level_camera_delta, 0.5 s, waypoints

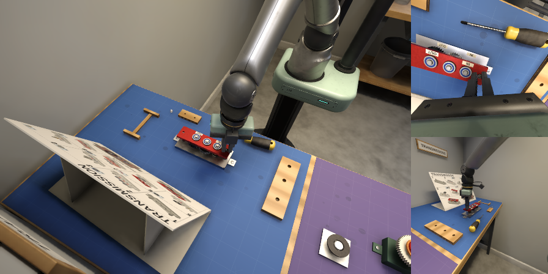R 91 569 406, 0 100 0, 100 0 -6, 9. Camera 1496, 4 79 61, 100 -5 0

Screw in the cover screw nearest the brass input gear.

R500501499500635501491
